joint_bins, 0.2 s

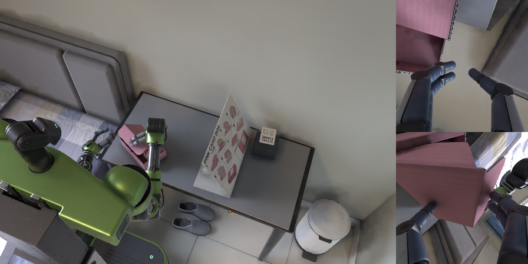R joints -19 13 102 5 -90 -118, 523 30 147, -17 61 -77, -79 39 48, 99, tips 0 -59 145, 12 58 146, -12 57 146. L joints -1 -25 101 -105 -25 31, 515 219 117, 96 -28 4, 29 93 -22, 23, tips 0 21 145, 12 -20 147, -12 -20 146. Torso joints 606. Base. Camera -237 -561 1633, 51 20 -84, 37 -93 1

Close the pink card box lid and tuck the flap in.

126 127 130 124 130 126 176 128 136 128 128 121 128 128 121 128 128 128 128 128 128 128 47 128 128 128 128 128 128 128 128 128 128 128 128 128
